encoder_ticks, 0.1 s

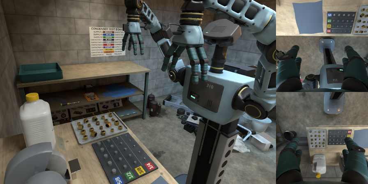R joints -12 146 43 76 -36 114 117, 397 -261 453, 0 0 -100, 0 100 0, 112, tips 19 -66 131, 19 66 131, -19 66 131, -19 -66 131. L joints 158 11 -137 59 -24 110 -60, 447 147 450, 0 0 -100, 0 -100 0, 112, tips 19 66 131, 19 -66 131, -19 -66 131, -19 66 131. Torso joints 714. Base. Camera 821 492 581, -49 -78 -38, -86 51 5
1909,3712,2536,2913,1634,3342,3380,112,19,-66,131,19,66,131,-19,66,131,-19,-66,131,3843,2174,485,2714,1771,3296,1363,112,19,66,131,19,-66,131,-19,-66,131,-19,66,131,714,0,0,2048

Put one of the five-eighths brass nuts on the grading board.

1915,3705,2534,2919,1632,3343,3379,112,19,-66,131,19,66,131,-19,66,131,-19,-66,131,3846,2170,487,2715,1773,3297,1367,112,19,66,131,19,-66,131,-19,-66,131,-19,66,131,714,3,3,2050
